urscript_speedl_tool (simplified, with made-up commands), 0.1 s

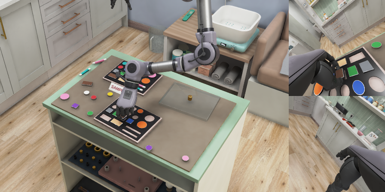R -140 1119 2164, 0 100 0, -97 0 23, 96, tips 15 -12 123, 26 105 124, 5 106 125, -16 106 122, -40 102 103. L -89 1176 1236, 0 100 0, 37 0 93, 12, tips 15 -29 124, 22 -66 126, 5 -44 65, -12 -42 57, -28 -39 52. Base. Camera 1222, 0 65 76, 100 0 0

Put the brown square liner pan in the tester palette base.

right: speedl(in_tool([0.000, 0.000, 0.000, 0.00, 0.00, 0.00]), a=5)
right: rq_move(0)
right: set_thumb([0.000, 0.000, 0.000])
right: set_index([0.000, 0.000, 0.000])
right: set_middle([0.000, 0.000, 0.000])
right: set_ring([0.000, 0.000, 0.000])
right: set_little([0.000, 0.000, 0.000])
left: speedl(in_tool([0.004, 0.010, 0.010, 0.00, 0.00, -0.09]), a=5)
left: rq_move(255)
left: set_thumb([0.000, 0.000, 0.000])
left: set_index([0.000, 0.000, 0.000])
left: set_middle([0.000, 0.000, 0.000])
left: set_ring([0.000, 0.000, 0.000])
left: set_little([0.000, 0.000, 0.000])
set_base([0.000, 0.000, 0.00])
